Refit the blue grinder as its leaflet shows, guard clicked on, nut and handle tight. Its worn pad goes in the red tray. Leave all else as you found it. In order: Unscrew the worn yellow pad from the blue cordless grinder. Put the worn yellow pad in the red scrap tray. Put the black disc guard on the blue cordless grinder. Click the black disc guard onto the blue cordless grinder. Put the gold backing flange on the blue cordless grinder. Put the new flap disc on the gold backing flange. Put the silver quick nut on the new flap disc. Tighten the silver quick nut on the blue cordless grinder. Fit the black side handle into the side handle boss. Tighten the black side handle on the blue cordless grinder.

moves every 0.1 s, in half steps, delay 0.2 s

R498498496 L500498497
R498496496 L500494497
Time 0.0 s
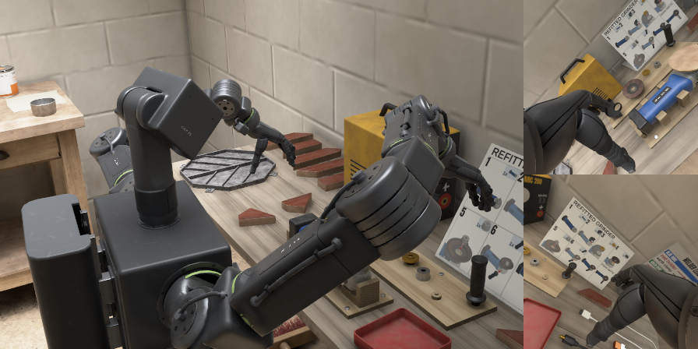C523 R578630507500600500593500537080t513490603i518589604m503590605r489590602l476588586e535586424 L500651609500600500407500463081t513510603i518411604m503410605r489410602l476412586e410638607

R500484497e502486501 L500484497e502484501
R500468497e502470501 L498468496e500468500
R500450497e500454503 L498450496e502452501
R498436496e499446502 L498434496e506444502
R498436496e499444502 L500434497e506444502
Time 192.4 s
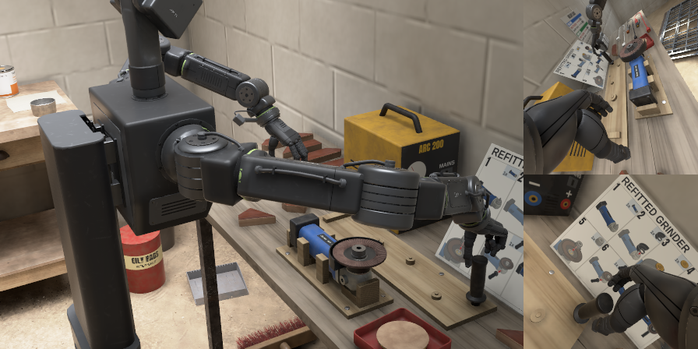C523 R605683549500600500580500560054t513506604i520575605m505572605r492534555l482533550e544610480 L508665640500600500416500554062t513498604i517424605m503423605r490423602l477424591e422599679

R497522498t500502500i500496500m500498500
Rt500507500i500496500m500496500
Rt500497500i501500500m500501500
Ri500501500
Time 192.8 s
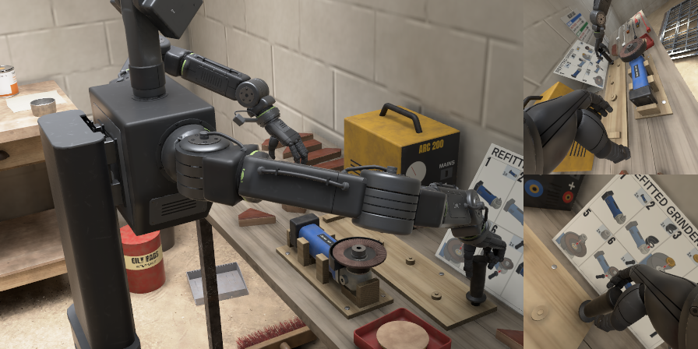C523 R605688549500600500580500560046t513511605i520570605m505569605r492534555l482533550e544612481 L508665640500600500416500554062t513498604i517424605m503423605r490423602l477424591e422599679

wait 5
R497498500
hold
hold
hold
Rt500503500i500497500m500497500
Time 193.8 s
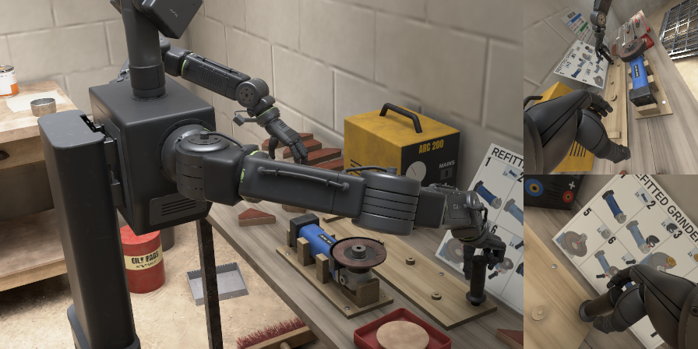C523 R605688549500600500580500560050t512508605i520571605m505571605r492534555l482533550e544612481 L508665640500600500416500554062t513498604i517424605m503423605r490423602l477424591e422599679

Rt500509500i500491500m500491500
Rt500512500i500488500m500488500
Rt500511500i500488500m500488500
Rt500511500i500489500m500489500
Rt500504500i500495500m500495500
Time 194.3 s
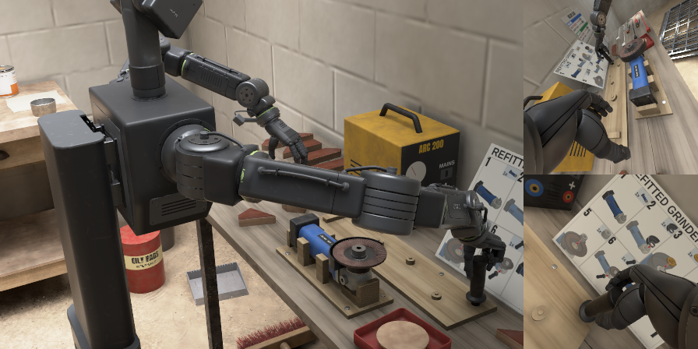C523 R605688549500600500580500560030t513518605i520560605m505561605r492534555l482533550e544612481 L508665640500600500416500554062t513498604i517424605m503423605r490423602l477424591e422599679

Rt500503499i500499499m500498499
Rt501511497i499497499m500496498r500500499l500500499
Rt502518495i499493498m500493497r500500497l501500498
Rt502519494i499492497m500491496
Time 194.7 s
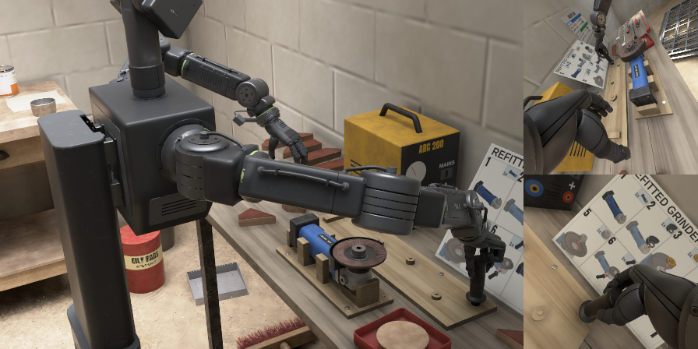C523 R605688549500600500580500560024t512519605i520556605m505557606r492534555l482533550e544612481 L507665640500600500416500554062t513498604i517424605m503423605r490423602l477424591e422599679

Rt501519494i499490497m500489496r500500498l501500498
Rr500500498l500500498
Rr500500498l500500498
Rr500500498l500500498
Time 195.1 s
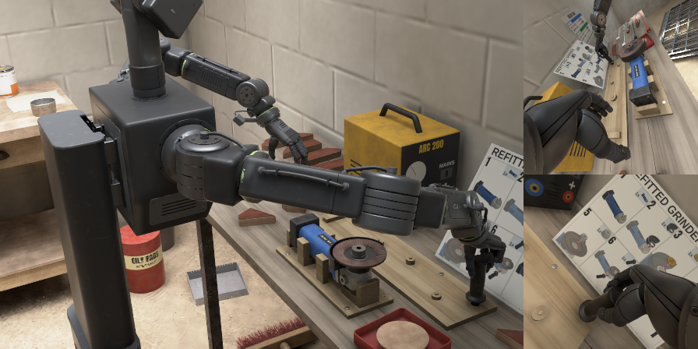C523 R605688549500600500580500560022t513522604i520555605m505556605r492534552l483533547e544612481 L508665640500600500416500554062t513498604i517424605m503423605r490423602l477424591e422599679

hold
Rr499500498l500501498
hold
R497494500
R497492500r500501499l500501499
R498484499
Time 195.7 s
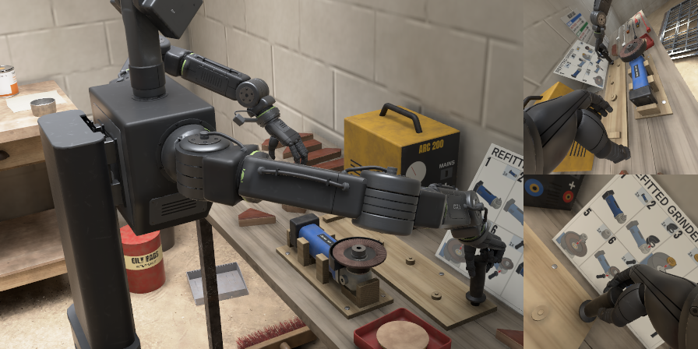C523 R605688549500600500580500560022t513521604i520555605m505556605r491534549l482534544e544612481 L508665640500600500416500554062t513498604i517424605m503423605r490423602l477424591e422599679

R497478498
R496468499501492496500
R493456500502482490500r500501499l500501499
R488454499504462476500
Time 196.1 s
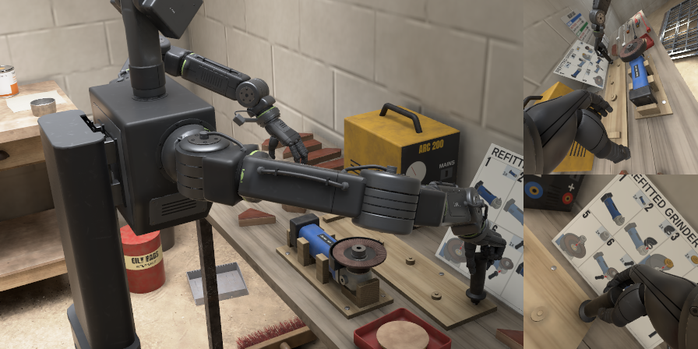C523 R605685549500600500579500561022t513521604i520555605m505556605r492535548l482534543e544611480 L508665640500600500416500554062t513498604i517424605m503423605r490423602l477424591e422599679

R485464497508440464500
R481476496509424455500
R478484497506414446500
R472486498502410438500e469544454
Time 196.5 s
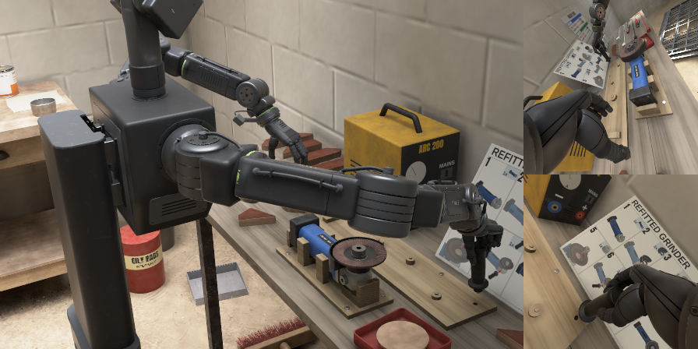C523 R604679549515599506558486580022t513521604i520555605m505556605r492536547l482535542e541610474 L507665640500600500416500554062t513498604i517424605m503423605r490423602l477424591e422599679

R467486499493406429500e461564451
R458484497486400419500
R448482498477398411500
R437482500467400404500
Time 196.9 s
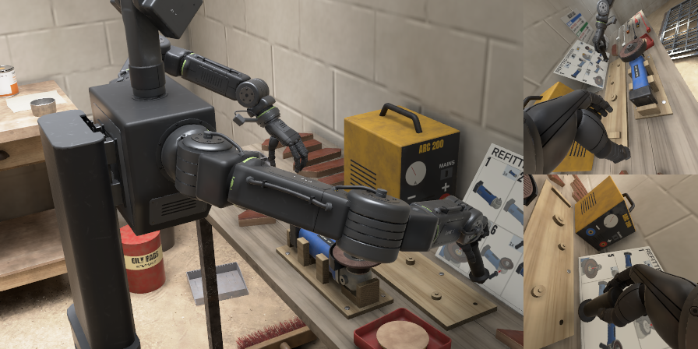C523 R600677549543588518504478597022t513521604i520555605m505556605r492536547l482535542e536618466 L508665640500600500416500554062t513498604i517424605m503423605r490423602l477424591e422599679

R427484503458408400500
R418486506449418396500
R414488508445430398500
R414490508444440402500
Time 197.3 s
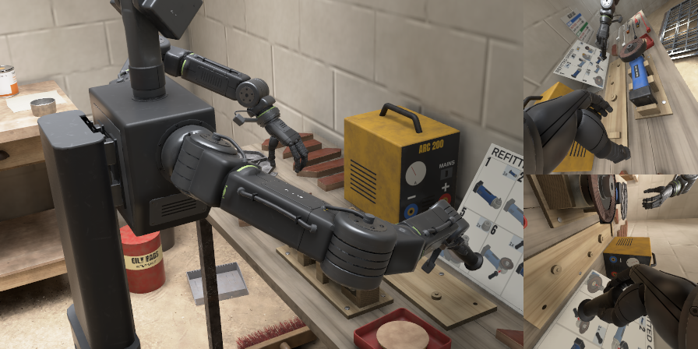C523 R590674550571562533451511586022t513521604i520555605m505556606r492536547l482535542e530620459 L508665640500600500416500554062t513498604i517424605m503423605r490423602l477424591e422599679

R414488508445452408500
R410490510442462405500
R405488509440472401500
R416484512448480410500
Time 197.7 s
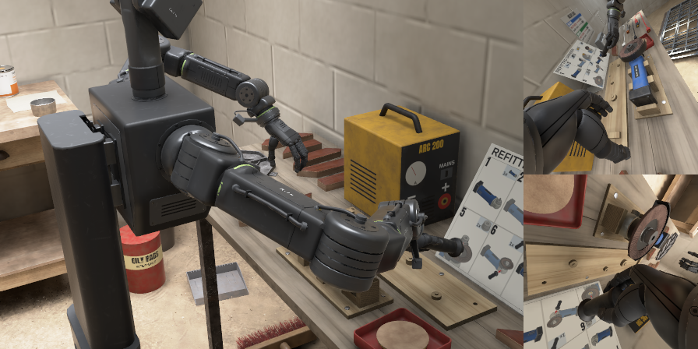C523 R577672551585532542448563557021t513521604i520555605m505556606r492536547l482535542e527619455 L508665640500600500416500554062t513498604i517424605m503423605r490423602l477424591e422599679

R431480511460488425500
R454484507474494450500
R472490502485496470500
R486496500
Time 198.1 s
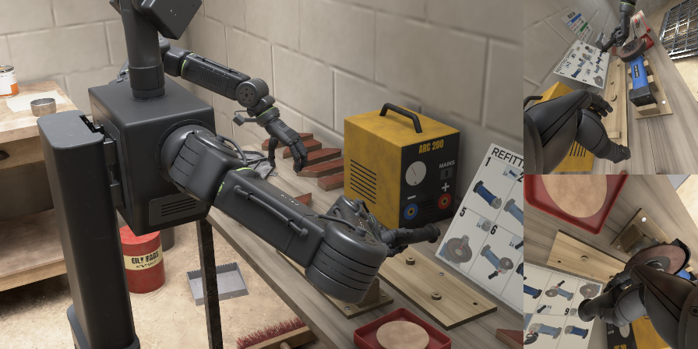C523 R566670553589507545475590535021t513522604i520555605m505556606r492536547l482535542e526623456 L507665640500600500416500554062t513498604i517424605m503423605r490423602l477424591e422599679

hold
R496498499500500497500
hold
hold
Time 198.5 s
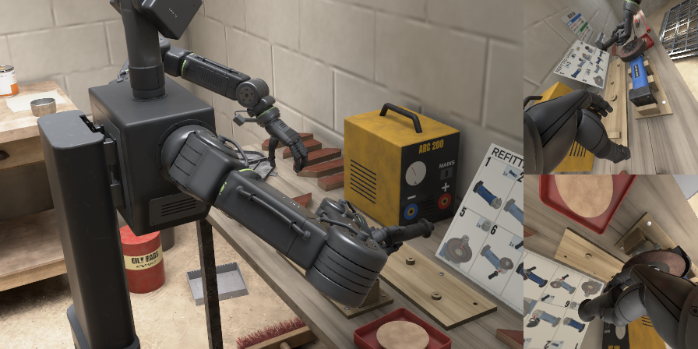C523 R564669553589501546484594530021t513522604i520555605m505556606r492536547l482535542e527625457 L508665640500600500416500554062t513498604i517424605m503423605r490423602l477424591e422599679

hold
B498501500
B490503500
B477507500
B464510500
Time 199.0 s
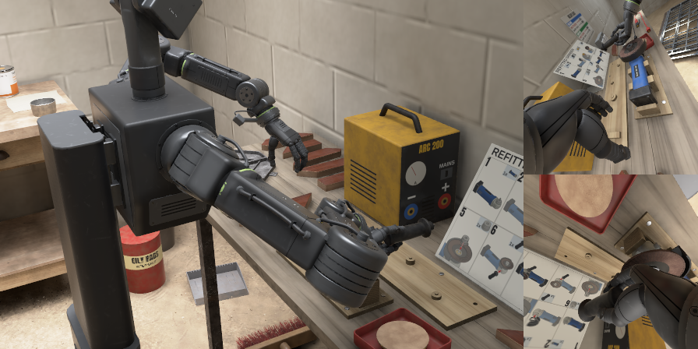C523 R563669553589500546484594530021t513522604i520555605m505556606r492536547l482535542e525625457 L507665640500600500416500554062t513498604i517424605m503423605r490423602l477424591e421599678

B454513500
B447516500
B441518500
B439518500
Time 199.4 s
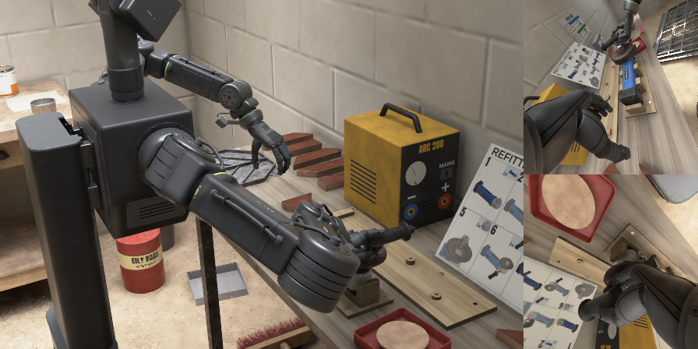C523 R546669549589500546484594531021t513522604i520555605m505556606r492536547l482535542e506625453 L490665637500600500416500554062t513498604i517424605m503423605r490423602l477424591e401599675

B440518501
B444517501
B450515500
B458512500
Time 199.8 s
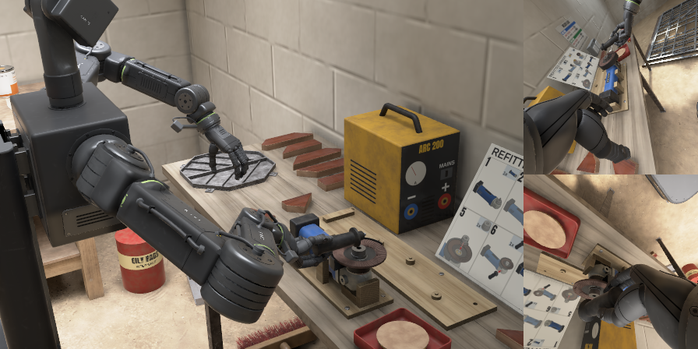C523 R520669545589500546484594530021t513522604i520555605m505556606r492536547l482535542e481625448 L464665632500600500416500554062t513498604i517424605m503423605r490423602l477424591e376599670

B469509500
B482505500
hold
hold
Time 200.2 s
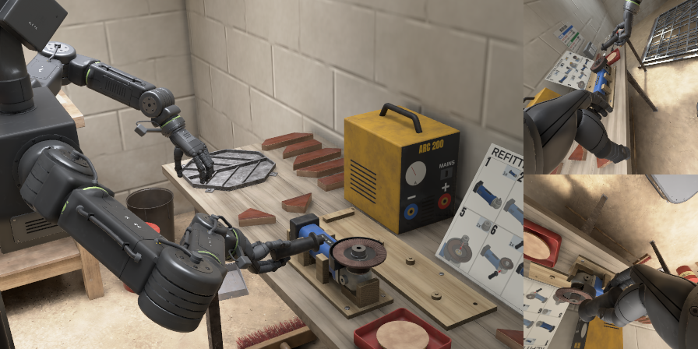C523 R502668541589500546484594531021t513522604i520555605m505556606r492536547l482535542e466625446 L446664629500600500416500554062t513498604i517424605m503423605r490423602l477424591e362599667

hold
hold
R492496497
hold
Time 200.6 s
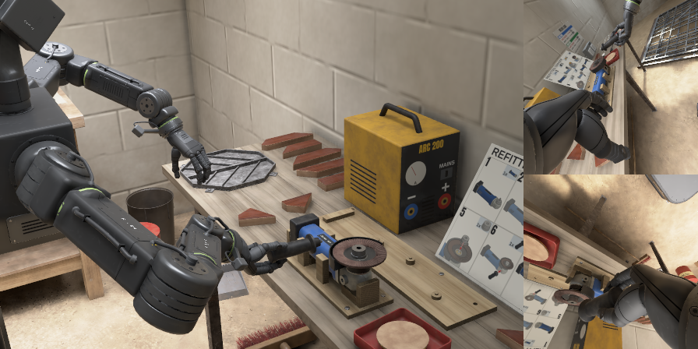C523 R504669542589501546484594530021t513522604i520555605m505556606r492536547l482535542e466625446 L448665629500600500416500554062t513498604i517424605m503423605r490423602l477424591e362599667

hold
Rt502518495
hold
hold
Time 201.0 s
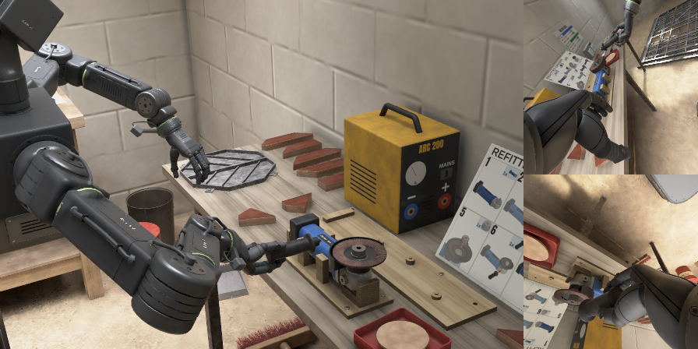C523 R503669541589500546484594530021t513522604i520555605m505556606r492536547l482535542e466625446 L447665629500600500416500554062t513498604i517424605m503423605r490423602l477424591e362599667

hold
hold
R498504499e502506501 L498504499e503506500
R498518499e502520501 L498518499e503518500
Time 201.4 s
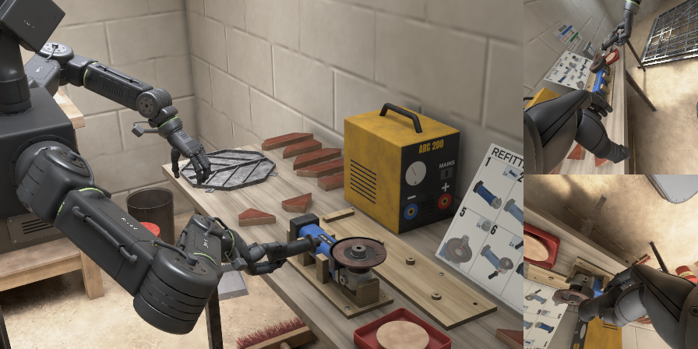C523 R503669541589500546484594530022t514521605i520555605m505556605r492536547l482535542e466625446 L447665629500600500416500554062t513498604i517424605m503423605r490423602l477424591e362599667

R498534499e502536501 L498536499e503536500
R498552499e500552500 L498552499e503552500
R498564499e500562503 L498564499e504562501
R498570499e500566503 L498570499e504564501
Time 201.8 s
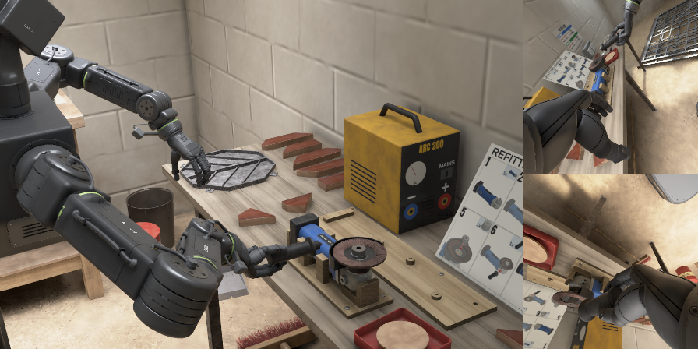C523 R503673541589500546484594530022t514521605i520555605m505556605r492536547l482535542e466630446 L447668629500600500416500554062t513498604i517424605m503423605r490423602l477424591e362603667

R498568499e500566503 L498568499e504564501
R498564499e500564503 L498564499e503562500
R498560499e502562501 L498560499e502562501
R497560500e502562501 L498560499e502562501
